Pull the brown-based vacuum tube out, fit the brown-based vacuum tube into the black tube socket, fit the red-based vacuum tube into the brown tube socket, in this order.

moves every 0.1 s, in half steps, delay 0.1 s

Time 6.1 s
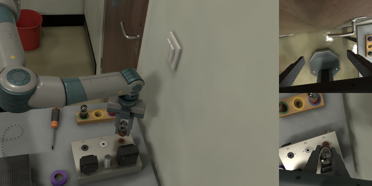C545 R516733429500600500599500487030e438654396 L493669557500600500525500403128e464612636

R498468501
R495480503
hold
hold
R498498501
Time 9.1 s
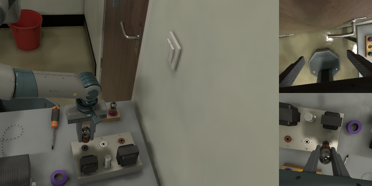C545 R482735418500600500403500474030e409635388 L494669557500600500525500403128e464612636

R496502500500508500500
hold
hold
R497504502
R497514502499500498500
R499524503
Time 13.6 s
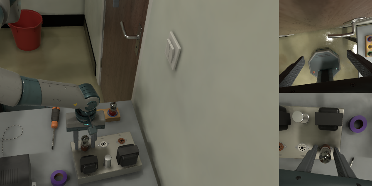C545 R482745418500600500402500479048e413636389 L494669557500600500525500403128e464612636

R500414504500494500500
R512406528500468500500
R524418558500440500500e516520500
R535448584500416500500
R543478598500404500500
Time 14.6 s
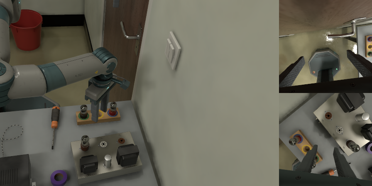C545 R494728445500600500466500406048e431648393 L494669557500600500525500403128e464612636

R543516602500400500500
R541530599500410500500
R537540587499424498500
R526538566501448497500
R516526544502468499500
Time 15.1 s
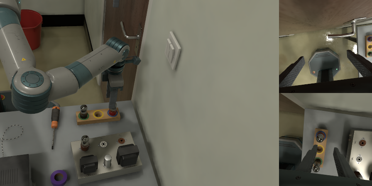C545 R504734466500600500534500406048e450661403 L494669557500600500525500403128e464612636

R506512522
R502504511
hold
hold
hold
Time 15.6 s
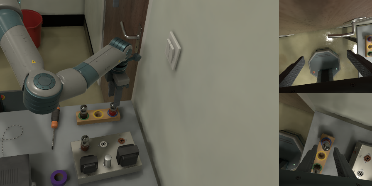C545 R505737470500600500543500409048e452663405 L494669557500600500525500403128e464612636

R498510501499500498500
R499524498
R499542498e506508506
R501554497
R498562501
R498562501
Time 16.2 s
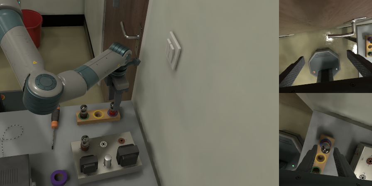C545 R506745470500600500542500409048e452665405 L494669557500600500525500403128e464612636

R497550502
R498538501
R497524499
R498514501
hold
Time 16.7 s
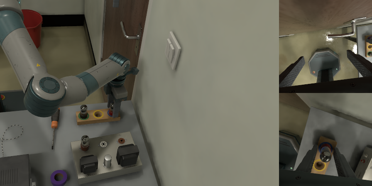C545 R506755470500600500542500409048e452668406 L494669557500600500525500403128e464612636

hold
hold
R498498501500500500460
R498498501500500500460
R498498501500500500460
R498498501500500500490
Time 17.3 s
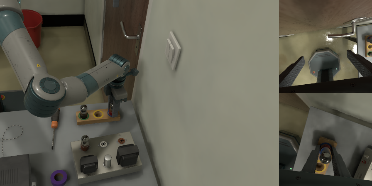C545 R506755470500600500542500409031e452668406 L494669557500600500525500403128e464612636

R498496501500500500490
R498496501500500500490
hold
hold
hold
R497498502
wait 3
R498490501
R498480501
R498464501
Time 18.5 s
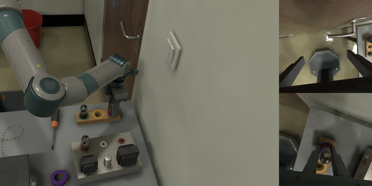C545 R506755470500600500543500409030e452668406 L494669557500600500525500403128e464612636

R498450501
R498434501
R498422501
R498418501
R497424502
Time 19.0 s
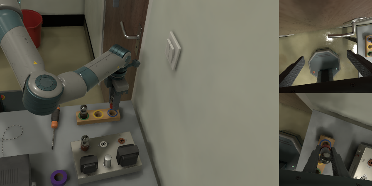C545 R506742470501600500542500409030e452664405 L494669557500600500525500403128e464612636

R497440502
R498458501
R498476501
R498488501
hold
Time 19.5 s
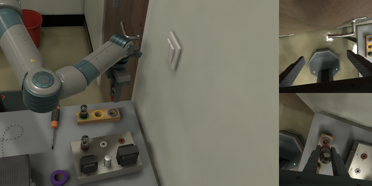C545 R506732470500600500543500409030e452661404 L494669557500600500525500403128e464612636

hold
R500498496499508498500
R502498487499520498500
R506498474500542500500
R508498461500560500500
R511498447500578500500
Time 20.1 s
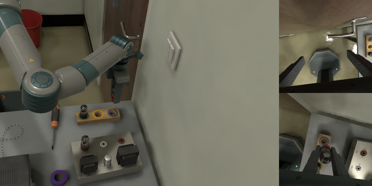C545 R506732468500600500532500405030e451660403 L494669557500600500525500403128e464612636

R512496440500590500500
R513496435500596500500
R513496435500598500500
R515498434499598498500
R516498435499600498500
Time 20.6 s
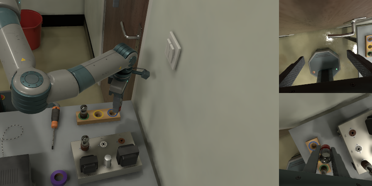C545 R510732454500600500466500406030e445658400 L494669557500600500525500403128e464612636

R516496435499600498500
R514496436500598500500
R513500435500598500500
R513504435499598498500
R513510442499590498500
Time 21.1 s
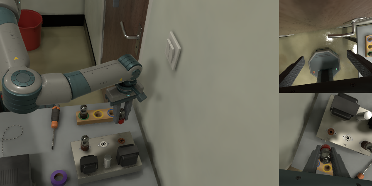C545 R514732438499600500407500463030e440655397 L494669557500600500525500403128e464612636

R511514452499578498500
R508512465500558500500
R503508477499540498500
R500502488
R498498497499508498500
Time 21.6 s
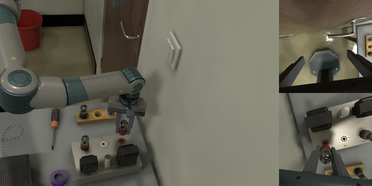C545 R516735429500600500401500512030e438654396 L494669557500600500525500403128e464612636

R498496501500502500500
hold
hold
R498506501
R497514502
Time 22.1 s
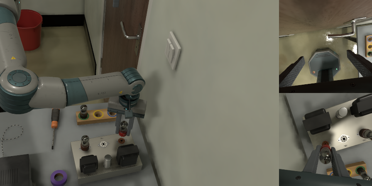C545 R516735429500600500401500514030e438655396 L494669557500600500525500403128e464612636

R497524502e509504504
R498528501
R498528501
R498524501
R497520502
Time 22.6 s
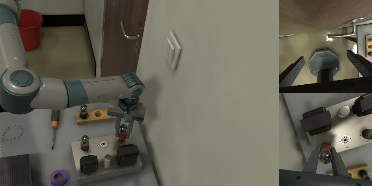C545 R516741429500600500401500514030e439656397 L494669557500600500525500403128e464612636

R498514501
R498512501
R498508501500502500500
R497506502500506500500
R497506502500512500500
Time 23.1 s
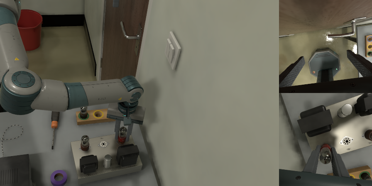C545 R516744429500600500401500514030e440656397 L494669557500600500525500403128e464612636

R497506502500516500500
R497506502501518502500
R497504502500518500500
R497502502500516500500
R497502502500516500500
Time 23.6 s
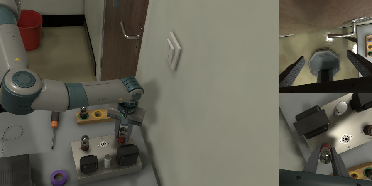C545 R516744429500600500403500526030e440656397 L494669557500600500525500403128e464612636

R497500502500518500500
R497500502500520500500
R498498501500496500500
hold
hold
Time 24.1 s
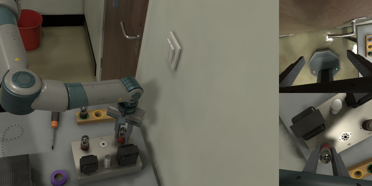C545 R516744429500600500405500532030e440656397 L494669557500600500525500403128e464612636

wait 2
R497504499
R497510499
R496518500
R496526500
R496530500
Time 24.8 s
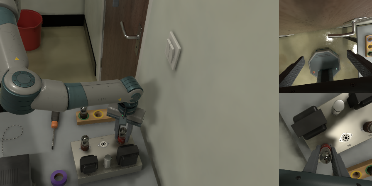C545 R516745429501600500405501531030e440657397 L493669558500600500525500403128e464612636

R496532500
R496532500
R496532500
hold
R496524500
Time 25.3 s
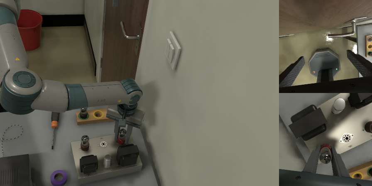C545 R516747429501600500405500531030e440658397 L493669558500600500525500403128e464612636

R496518500
R496510500
R496502500
R496496500
R497492499
hold
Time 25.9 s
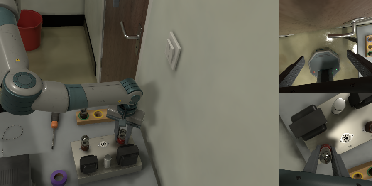C545 R516747429500600500405500531030e440657397 L494669557500600500525500403128e464612636

R498490501
hold
hold
R498492501500498500518
hold
R496494500
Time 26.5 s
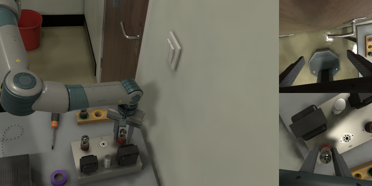C545 R517746429500600500405500531048e440657397 L494669557500600500525500403128e464612636

hold
hold
R498496501
R498484501
R498468501
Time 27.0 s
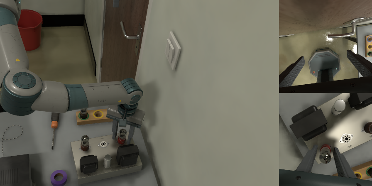C545 R516746429500600500405500530048e440657397 L494669557500600500525500403128e464612636

R497442502
R497416502
R494392506
R487380510
R471390521498500501500
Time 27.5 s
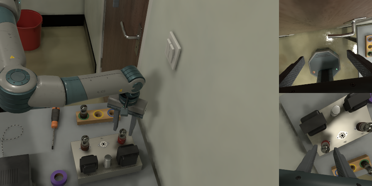C545 R516727429500600500405500530048e437652396 L494669557500600500525500403128e464612636

R456412532
R456442532
R467464526
R481482515
hold
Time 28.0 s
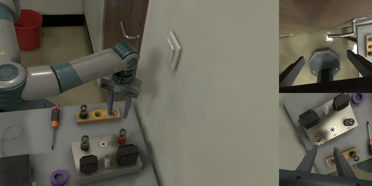C545 R509714435500600499405501530048e434648394 L494669557500600500525500403128e464612636

hold
hold
hold
hold
hold
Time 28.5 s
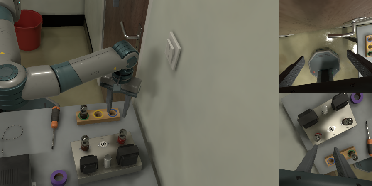C545 R508714435500600499405500530048e434648394 L494669557500600500525500403128e464612636

hold
hold
hold
hold
hold
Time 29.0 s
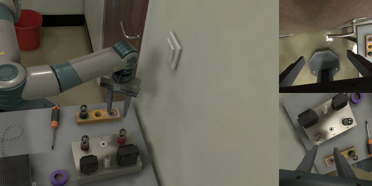C545 R508714435500600499405500530048e434648394 L494669557500600500525500403128e464612636

done
